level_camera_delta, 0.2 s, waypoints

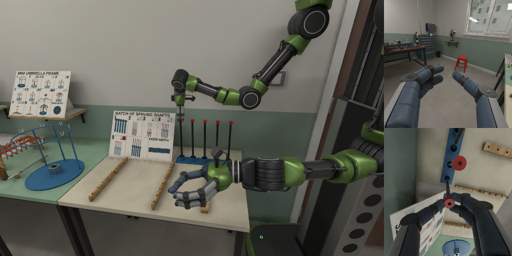R -74 370 989, -3 100 -3, 13 -3 -99, 6, tips 0 -13 143, 12 12 146, -12 8 145. L -40 319 348, -87 8 -48, -48 3 88, 16, tips 0 17 146, 12 -16 147, -12 -16 146. Base. Camera 1364, -1 40 92, 100 2 0

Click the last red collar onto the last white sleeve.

R500503499500500500494t500520491i500482492m500485493 L500500500500500500501t500500500i500500500m500501500 B500500500
